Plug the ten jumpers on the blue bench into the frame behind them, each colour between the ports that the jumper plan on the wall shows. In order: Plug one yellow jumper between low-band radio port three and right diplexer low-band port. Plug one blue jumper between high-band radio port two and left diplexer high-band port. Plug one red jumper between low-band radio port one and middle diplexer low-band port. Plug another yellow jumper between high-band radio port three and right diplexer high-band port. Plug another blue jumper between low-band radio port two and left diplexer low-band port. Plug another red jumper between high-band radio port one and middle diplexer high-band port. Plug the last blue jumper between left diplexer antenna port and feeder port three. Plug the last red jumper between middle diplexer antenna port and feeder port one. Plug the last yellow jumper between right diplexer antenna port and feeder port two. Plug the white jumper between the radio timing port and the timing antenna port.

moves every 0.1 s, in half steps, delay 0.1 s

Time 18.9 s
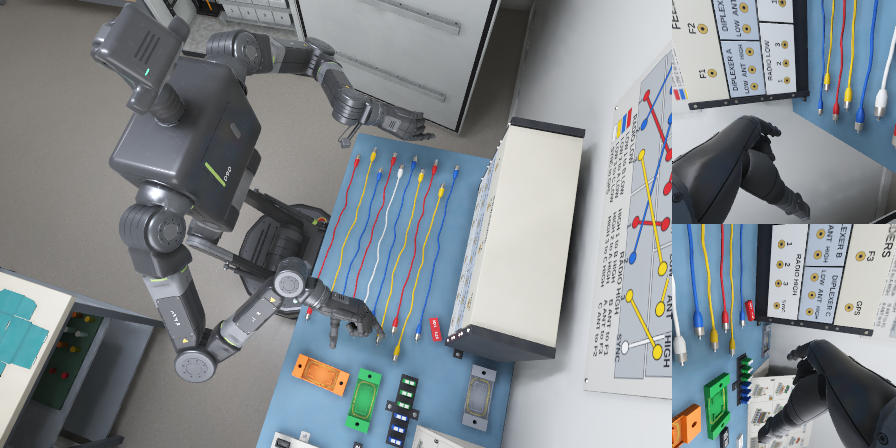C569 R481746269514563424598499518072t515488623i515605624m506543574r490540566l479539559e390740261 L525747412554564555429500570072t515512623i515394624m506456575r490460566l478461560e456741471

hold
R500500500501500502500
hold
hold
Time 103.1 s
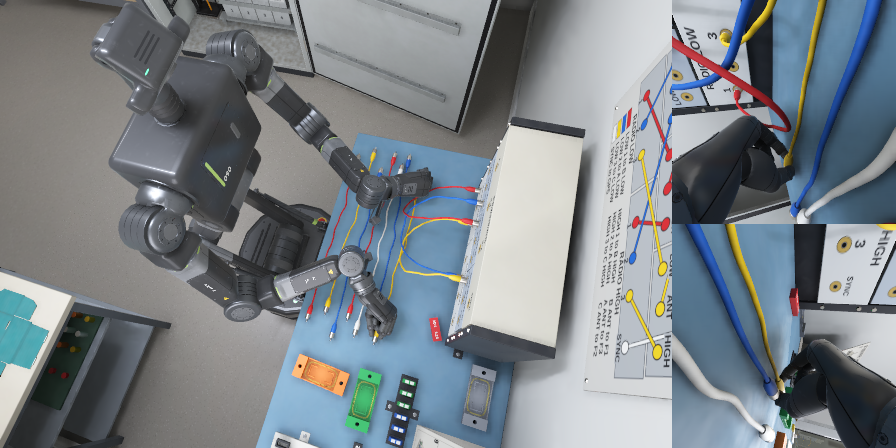C569 R493785275476564427593494465002t514534624i516558626m506544569r490540562l479539556e406759297 L531785389528564572406505533001t514465625i516441626m507456570r490460561l479460556e449759427

Rm500500497r500500497l500500498 Lm500500497r500499497l500500498
hold
Rm500500497r500501497l500501498 Lt503486496m500500497r500499498l500500498
hold
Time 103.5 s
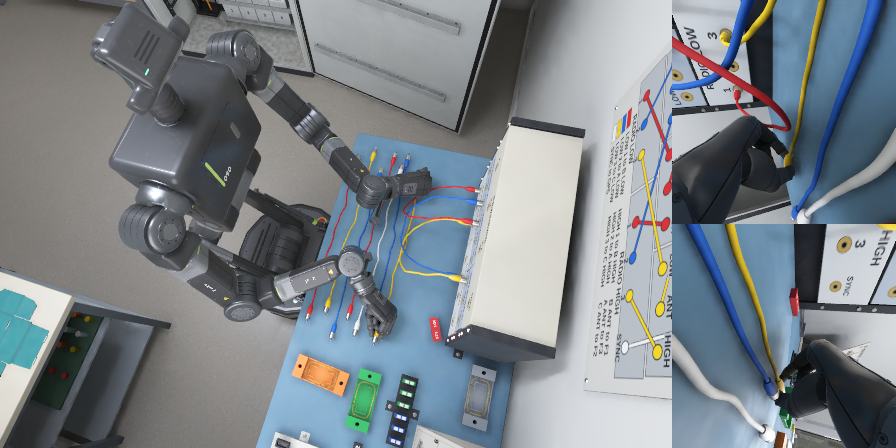C569 R493785275476564427593494465002t514534624i516558626m506544566r490540558l479539553e406759297 L531785389528564572406505532001t514465625i516441626m507456566r490459558l479460553e449759427

Rm500500497l500501499 Lm500500497r499499498l500499498
Rm500501498r499501499l500501499
hold
Lm500499500r500498499
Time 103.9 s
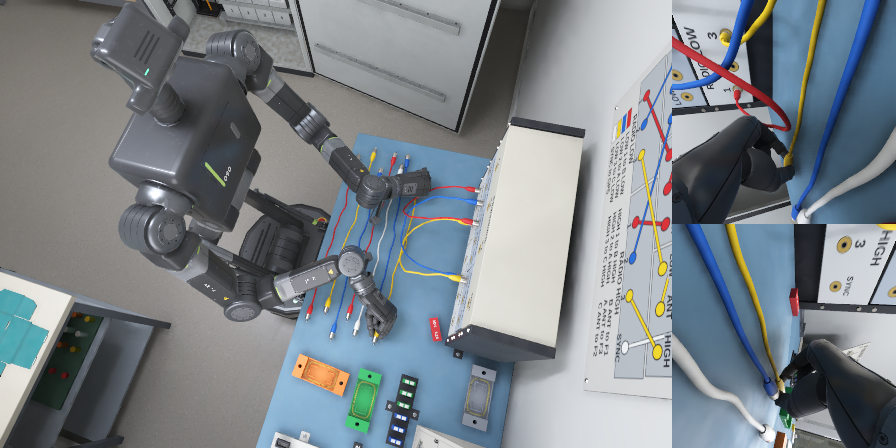C569 R493785275476564427593494465002t514534624i516558626m506545563r490541557l478541551e406759297 L531785389528564572406505532001t514464625i516441626m507456563r490458556l478459551e449759427

R498500501t502513496i502486495r500502499l500501500 Lt503485495i503515495
R496486501t503516495i503483494 L499486503t503483494i503517494r500499500
R494468502 L494468502
R481450506t502512497i502488496 L481450506t502485495i501515494
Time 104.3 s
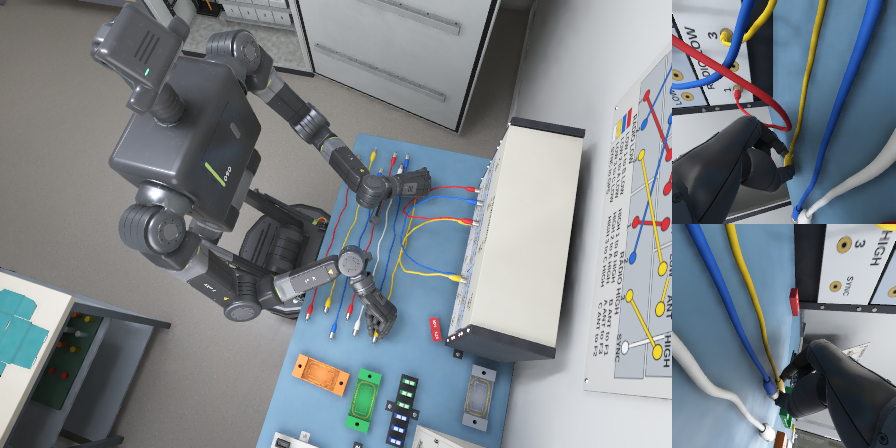C569 R492785275476564427593495465002t514534624i516557626m506545563r490543556l478542551e406759297 L530784389528564572406505532001t514464624i517441626m507455563r490457556l478459551e449759427

R464444511t501508498i501492498 L462444512t502490497i501511496
R439452519i501491497r500500501 L434452523t502492497i501509497
R420462525t502510497i502489496 L412464528500500500500t502491497i501510497l500500501e460514540
R408470529t502512496i502487495 L403470531t502489497i501512497e455512544
